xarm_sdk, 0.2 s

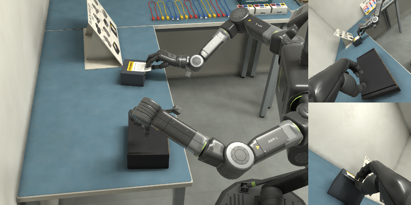R 647 -287 83, 82 1 -57, 57 1 82, 0, tips 15 42 123, 24 54 125, 6 54 125, -10 40 62, -21 39 56. L 587 244 177, 2 -6 -100, -31 95 -6, 24, tips 15 -27 124, 24 -67 125, 6 -67 125, -10 -40 66, -22 -39 60. Base. Camera 436 1275 1175, 9 -76 -64, -99 -13 1
right.set_servo_cartesian([646.7, -286.8, 82.6, 125.0, 0.0, 91.0])
right.set_gripper_position(0)
right.move_thumb(15.1, 41.5, 123.3)
right.move_index(23.7, 54.2, 125.5)
right.move_middle(5.6, 54.4, 124.8)
right.move_ring(-9.7, 40.1, 62.2)
right.move_little(-20.6, 39.1, 55.8)
left.set_servo_cartesian([587.1, 244.4, 176.9, -176.4, 0.0, -162.1])
left.set_gripper_position(215)
left.move_thumb(15.1, -27.3, 124.3)
left.move_index(24.0, -66.7, 125.0)
left.move_middle(6.5, -66.5, 125.3)
left.move_ring(-9.9, -40.3, 65.9)
left.move_little(-21.6, -39.0, 59.6)
base.move(0.0, 0.0, 0.0)

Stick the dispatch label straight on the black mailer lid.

right.set_servo_cartesian([649.6, -287.7, 92.2, 125.3, 0.0, 91.0])
right.move_thumb(16.4, 51.1, 120.1)
right.move_index(22.0, 46.5, 122.6)
right.move_middle(5.3, 48.5, 122.1)
right.move_ring(-9.7, 40.1, 59.2)
right.move_little(-20.1, 39.1, 54.3)
left.set_servo_cartesian([587.8, 245.6, 176.7, -176.4, 0.0, -162.1])
left.set_gripper_position(218)
left.move_thumb(15.3, -27.1, 124.2)
left.move_middle(6.4, -66.7, 125.1)
left.move_ring(-10.1, -40.6, 65.6)
left.move_little(-21.0, -38.9, 58.9)
base.move(0.0, 0.2, 0.0)
